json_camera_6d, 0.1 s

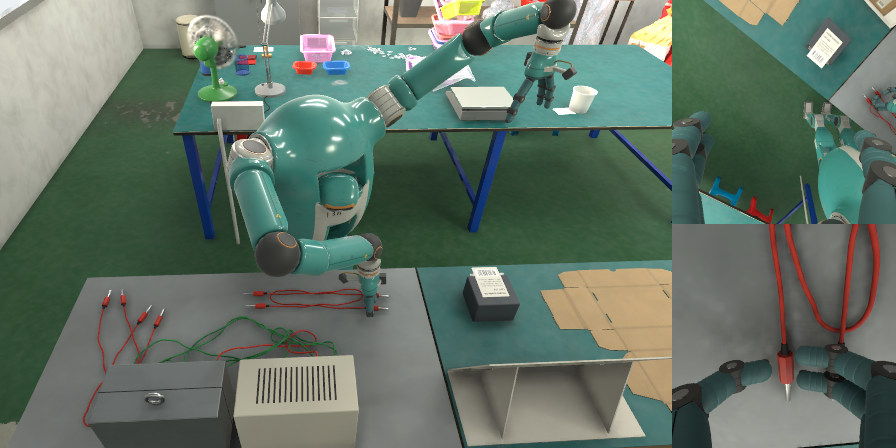R 99 238 1318, 7 76 64, 6 -64 76, 19, tips 0 -19 130, 12 17 131, -12 18 131. L 490 -294 1171, -2 76 65, -79 39 -47, 126, tips 0 75 145, 12 -74 147, -12 -74 147. Base. Camera 1052, 2 -76 -65
{"right": {"position": [0.099, 0.238, 1.318], "rotation": [-0.995, 0.016, 0.095, 0.063, -0.644, 0.762], "gripper": 0.019, "thumb": [0.000, -0.019, 0.130], "index": [0.012, 0.017, 0.131], "middle": [-0.012, 0.018, 0.131]}, "left": {"position": [0.490, -0.294, 1.171], "rotation": [0.610, 0.523, -0.594, -0.792, 0.386, -0.473], "gripper": 0.126, "thumb": [0.000, 0.075, 0.145], "index": [0.012, -0.074, 0.147], "middle": [-0.012, -0.074, 0.147]}, "base": [0.000, 0.000, 0.000]}

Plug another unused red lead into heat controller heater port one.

{"right": {"position": [0.099, 0.248, 1.325], "rotation": [-0.995, 0.017, 0.097, 0.063, -0.643, 0.763], "gripper": 0.019, "thumb": [0.000, -0.019, 0.129], "index": [0.012, 0.017, 0.131], "middle": [-0.012, 0.018, 0.131]}, "left": {"position": [0.490, -0.294, 1.171], "rotation": [0.610, 0.523, -0.594, -0.792, 0.386, -0.473], "gripper": 0.126, "thumb": [0.000, 0.075, 0.145], "index": [0.012, -0.074, 0.147], "middle": [-0.012, -0.074, 0.147]}, "base": [0.000, 0.000, 0.000]}
